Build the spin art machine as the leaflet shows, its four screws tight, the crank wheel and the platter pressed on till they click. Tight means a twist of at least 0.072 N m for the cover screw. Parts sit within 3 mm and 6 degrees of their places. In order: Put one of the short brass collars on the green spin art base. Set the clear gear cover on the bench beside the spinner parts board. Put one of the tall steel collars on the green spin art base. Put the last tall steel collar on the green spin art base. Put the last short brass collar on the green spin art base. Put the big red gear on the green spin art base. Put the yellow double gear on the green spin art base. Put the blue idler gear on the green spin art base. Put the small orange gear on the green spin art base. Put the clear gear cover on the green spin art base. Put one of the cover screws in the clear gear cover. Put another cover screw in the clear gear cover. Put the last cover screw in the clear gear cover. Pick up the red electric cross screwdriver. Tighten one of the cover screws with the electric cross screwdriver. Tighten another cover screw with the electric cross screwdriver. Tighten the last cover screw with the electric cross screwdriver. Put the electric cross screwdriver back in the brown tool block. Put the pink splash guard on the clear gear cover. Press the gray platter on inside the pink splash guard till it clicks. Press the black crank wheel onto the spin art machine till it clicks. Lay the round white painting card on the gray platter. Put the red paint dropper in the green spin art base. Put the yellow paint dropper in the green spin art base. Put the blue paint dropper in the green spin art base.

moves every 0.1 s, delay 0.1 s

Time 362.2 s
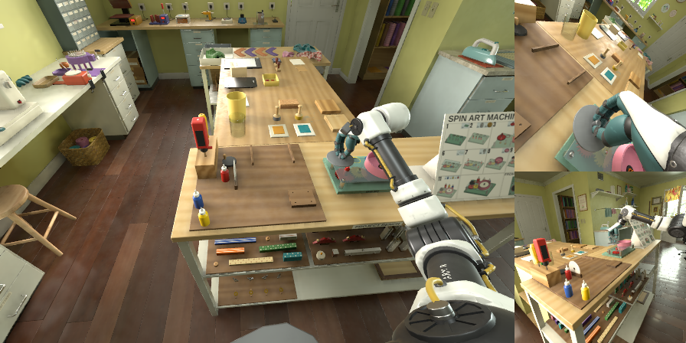C543 R579622399500600500477500597004t516538624i523559625m506555625r490543556l478542551e588598299 E477542

R554491501
R554491501
R554490501
R552491501
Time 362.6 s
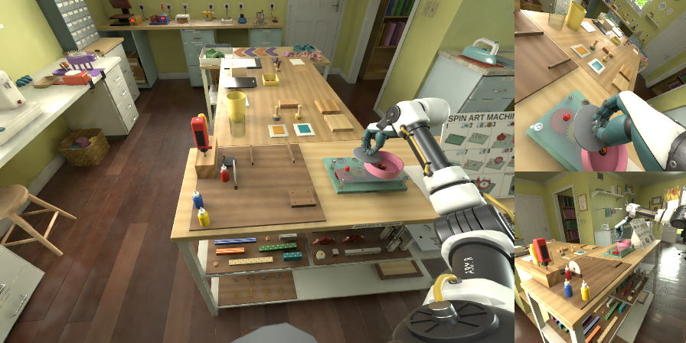C543 R602619400500600500477500597004t516538624i524559625m507555625r490543556l478542551e596588299 E477542

R547495501
R529506500
R510515499
R500512498
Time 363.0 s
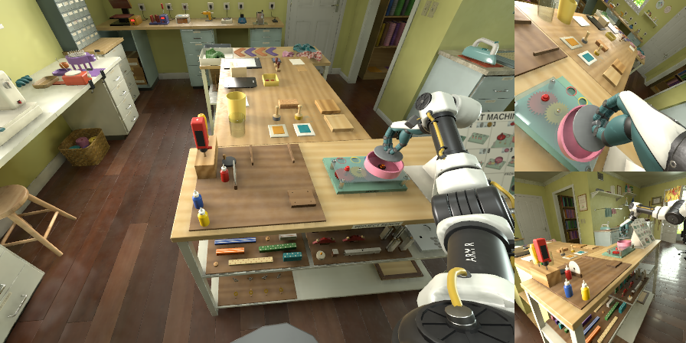C543 R618619400499600500477500597004t516538624i524559625m507555625r490543556l478542551e594581304 E477542

hold
hold
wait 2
R498498498
hold
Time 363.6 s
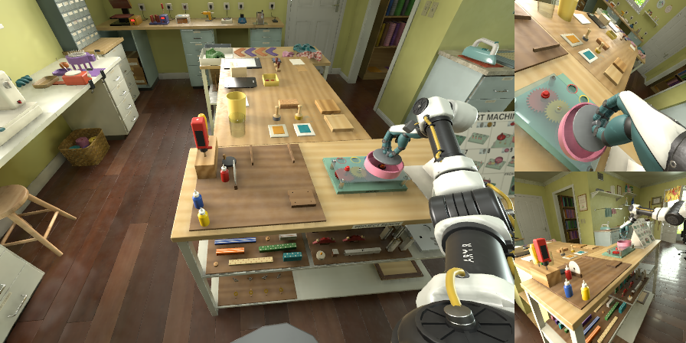C543 R619622400500600500477500597004t516538624i524559625m507555625r490543556l478542551e593582305 E477542

R497498497
R497498497t500514495i498490497m499494497
hold
hold
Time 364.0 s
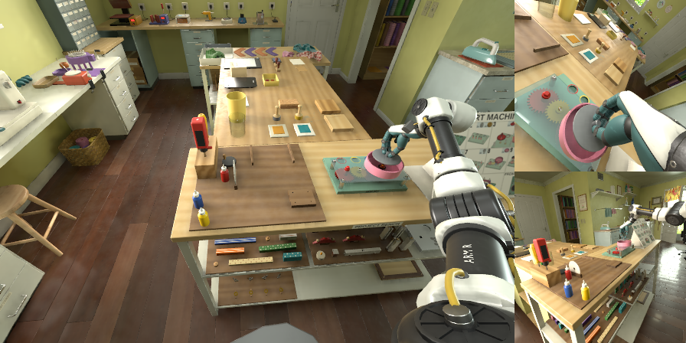C543 R618622400500600500477500597004t516538624i523559625m506555625r490543556l478542551e594583304 E477542

R499505496501500500500
R499511495502500499500
R500513495502500499500
R500509496
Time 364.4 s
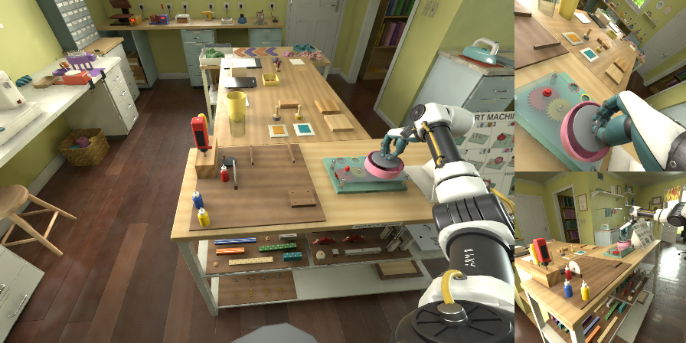C543 R618625400501600501477499597004t515538624i523559625m506555625r490543556l478542551e595584302 E477542

R499504497
hold
hold
hold
hold
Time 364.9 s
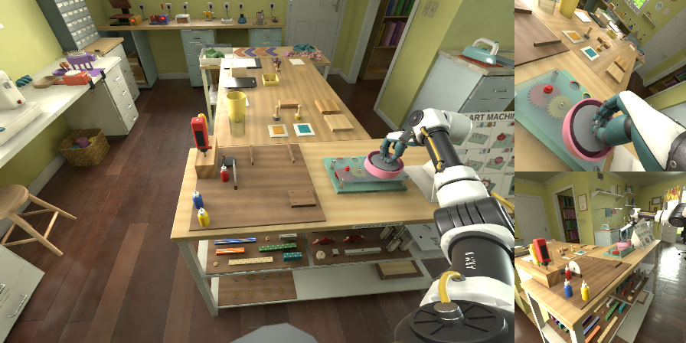C543 R618628400501600502477498597004t515538624i523559625m506555625r490543556l478542551e596585301 E477542

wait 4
R500499498502500502500
R501501499503500504500
R502502498
R500503498
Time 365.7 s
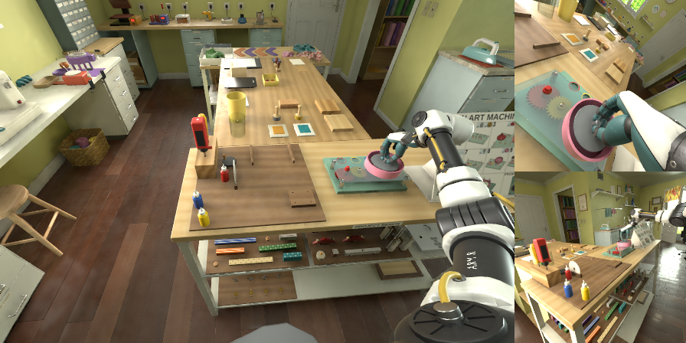C543 R619629400497600504477495597004t515538624i523559625m506555625r490543556l478542551e596585300 E477542

hold
R498499498
hold
hold
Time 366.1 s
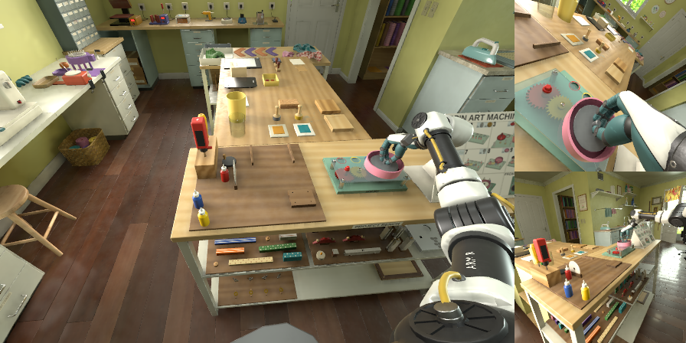C543 R619630400497600505477495597004t515538624i523559625m506555625r490543556l478542551e596585301 E477542

R499500497
R499503498
R498505498
R498505498
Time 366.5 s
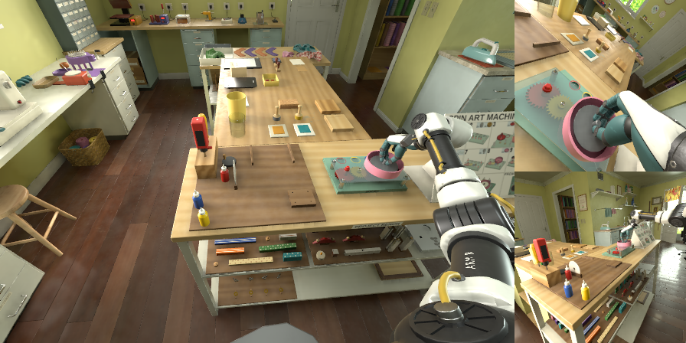C543 R619631400497600505477495597004t515538624i523559625m506554625r490543556l478542551e596585301 E477542

R499505497
Ri498489496m500495498
hold
hold
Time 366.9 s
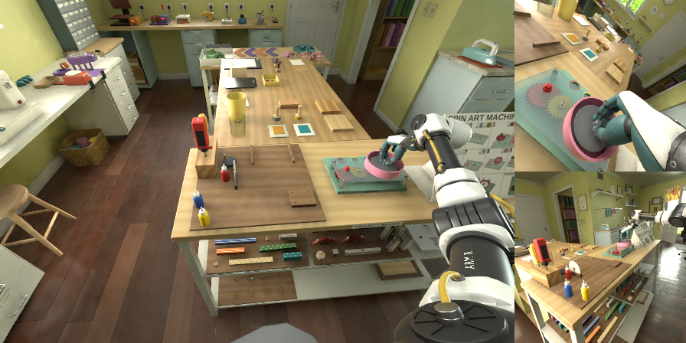C543 R619631400497600505477494597003t515538624i523559625m506554625r490543556l478542551e596585302 E477542

R499502498
R499499498
hold
hold
R498499497
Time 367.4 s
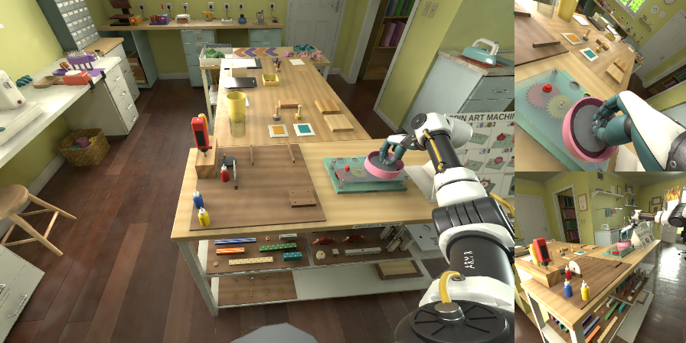C543 R619631400497600505477495597004t515538624i523559625m506555625r490543556l478542551e595585301 E477542

hold
hold
hold
Rt500507498i499495498m500498499
Rt501500500i500499500m500499500
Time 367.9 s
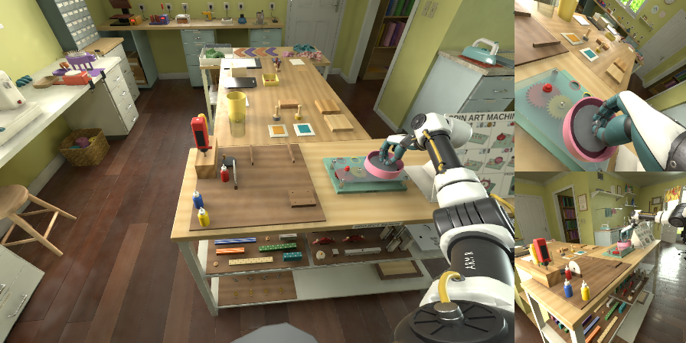C543 R619631400497600505477495597004t515538624i523559625m506555625r490543556l478542551e596585301 E477542

Rt500498500i500502500m500502500
Rt500496500i500504500m500504500
Rt500489500i500511500m500513500r500499502l500499501
Rt500489500i500511500m500514500r500497503l501497503
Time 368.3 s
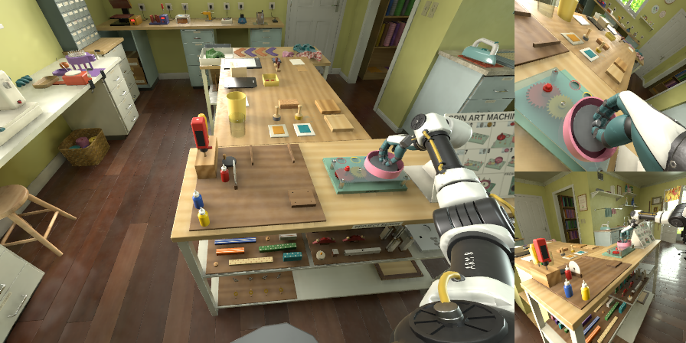C543 R619631400497600505477495597011t515535624i524563625m506558625r490543556l478542551e596585301 E477542

Rt499490500i500504500m500509500r500498506l501498505
Rt499493500m500502500r500499504
Rr500500503l500500502
Ri500499500r500500502l500500503
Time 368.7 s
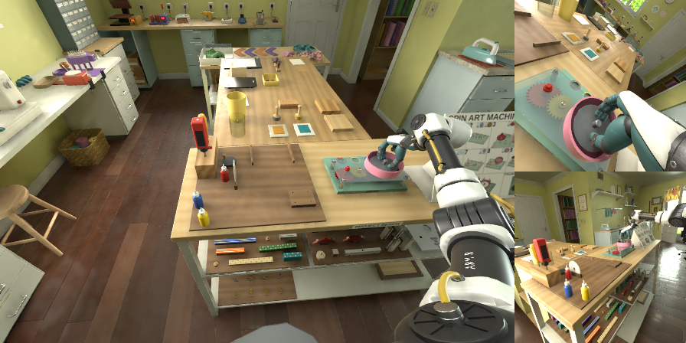C543 R619631400497600505477495597030t515524624i524569625m506569625r490540562l479539556e596585301 E477542

Rr500500502
Rr500500502l500500503
Rt500500501r500500502
R498496498r500500502
R491486499500501500500t500501500
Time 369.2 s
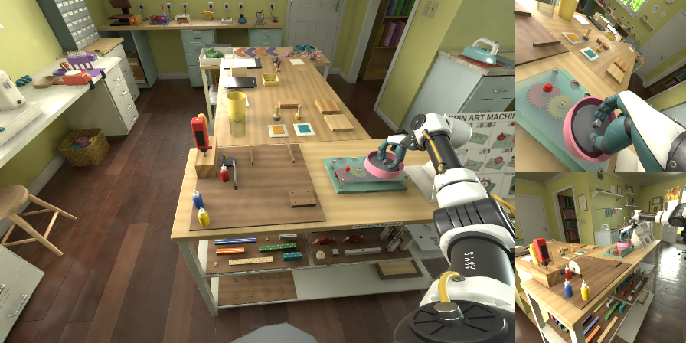C543 R619631400497600505477495597030t515523624i524568625m506568625r490540565l478539559e596585301 E477542

R481476499500502500500t500502500
R466480500500503500500
R455491502500505500500
R448498503499506500500t500501500
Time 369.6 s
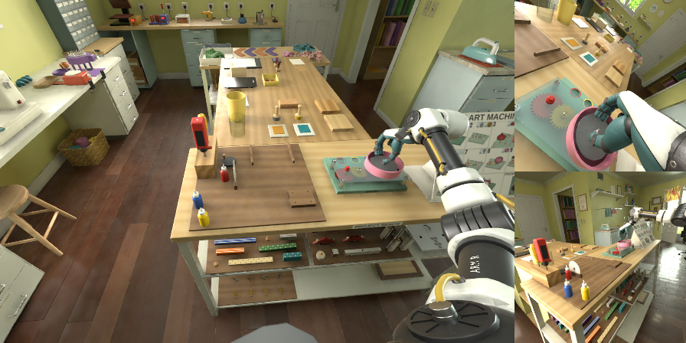C543 R611625400497600504480495598029t515524625i524568625m506568625r490540566l478539559e598586298 E477542

R447499504499506500500
R447499504499505500500
R448498504500505500500
R447498504500506499500
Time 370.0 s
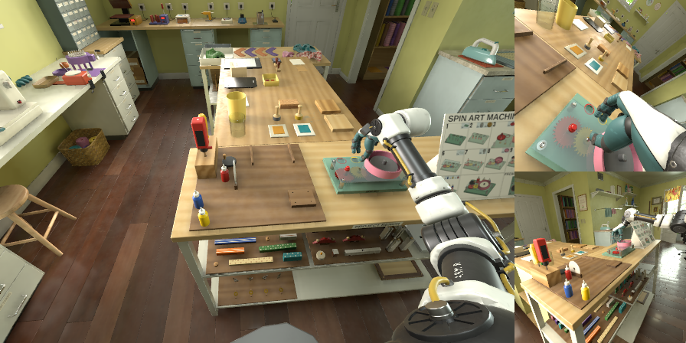C543 R590625403498600504488496599028t515525625i524568625m506568625r490540566l478539559e592595298 E477542

R448498504499506499500
R448498503499506500500
R449498503499505500500
R449499503499505500500
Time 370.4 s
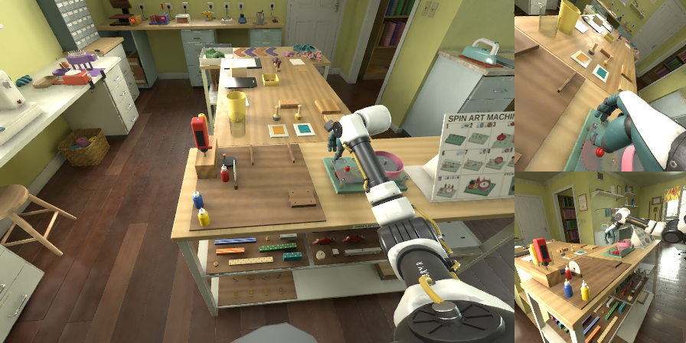C543 R569624405498600503497497600028t515525625i524568625m506568625r490540566l478539559e575605304 E477542

R449498504499506499500
R448498504500506499500
R451498503500505499500
R469498501500503500500
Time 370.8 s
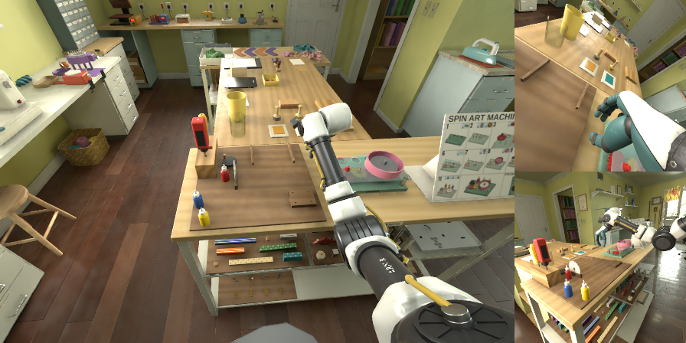C543 R548624407499600502505498600028t515525625i524568625m506568625r490540566l478539559e554609309 E477542

hold
R500499499500500500500
hold
hold
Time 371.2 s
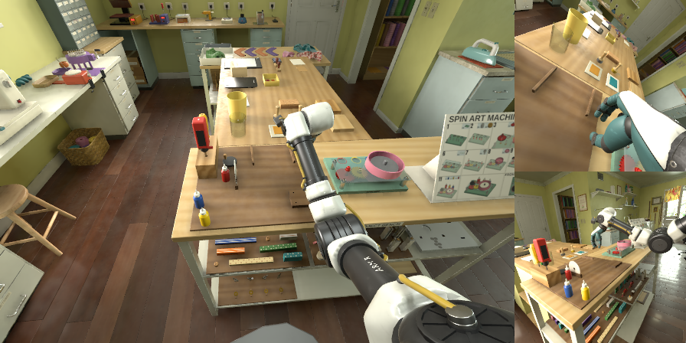C543 R541625408499600502508498600028t515525625i524568625m506568625r490540566l478539559e546609310 E477542

R499497498 B500497504
B501489518
B504478535
B506468551
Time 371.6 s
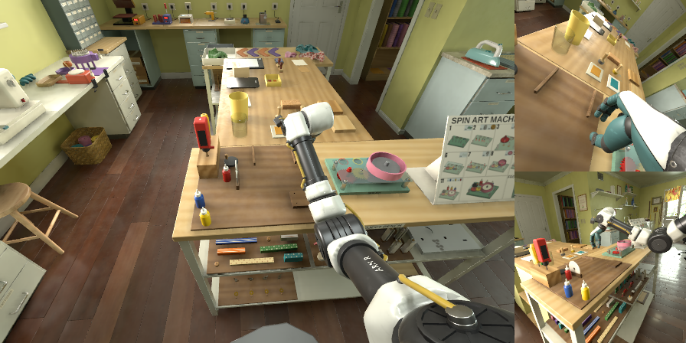C543 R541624408500600502508498600028t515525625i524568625m506568625r490540566l478539559e548609311 E477542

B506462559
B506460562
R499498499 B507463558
B505470547
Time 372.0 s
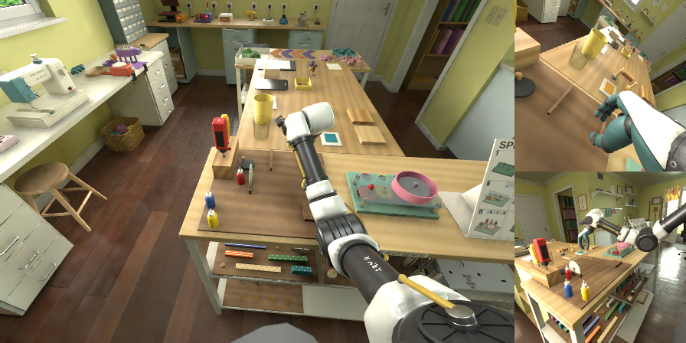C543 R541625408499600502508499600028t515525625i524568625m506568625r490540566l478539559e546609310 E477542

B503482530
B501493513
hold
hold
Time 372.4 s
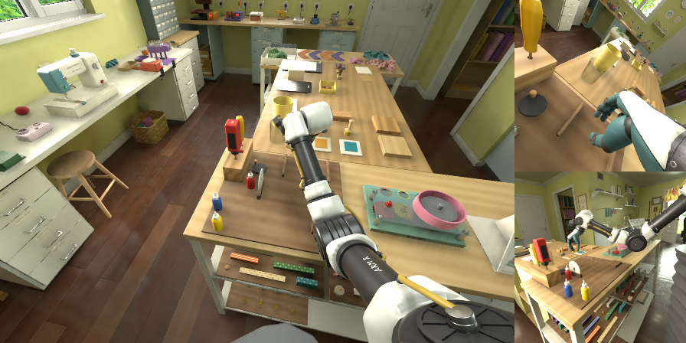C544 R539625407499600501508499600028t515525625i524568625m506568625r490540566l478539559e544609308 E477542

hold
hold
hold
hold
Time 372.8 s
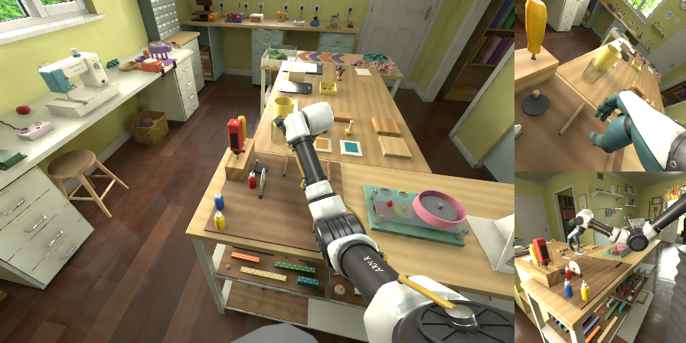C543 R541624408499600502508498600028t515525625i524568625m506568625r490540566l478539559e547609310 E477542

hold
hold
hold
R496498499t500499500i500501500m501501500
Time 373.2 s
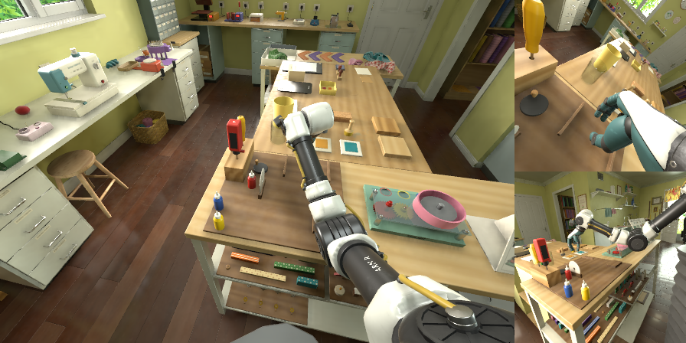C543 R540624408499600502508498600028t515525625i524568625m506568625r490540566l478539559e546609310 E477542

R480501501500502500500t500487500i500513500m501513500
R460503503500504500500t500476500i500524500m500524501
R448504503499505499500i500520500
R447504503499506499500m500511500
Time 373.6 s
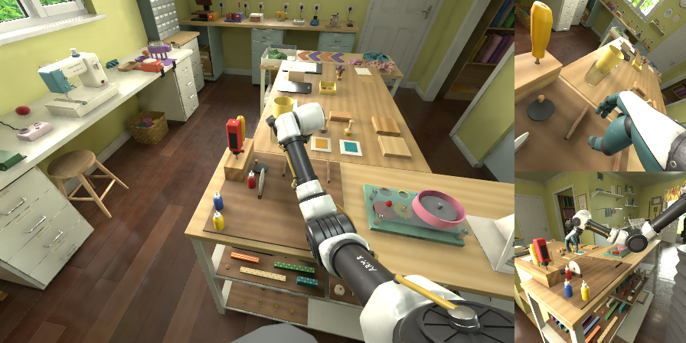C543 R532626409499600502510499599053t515513625i524581626m507581626r490540566l478539559e538609311 E477542

R450504503500506499500
R453506502500505500500
R465513501500504500500
R479520500
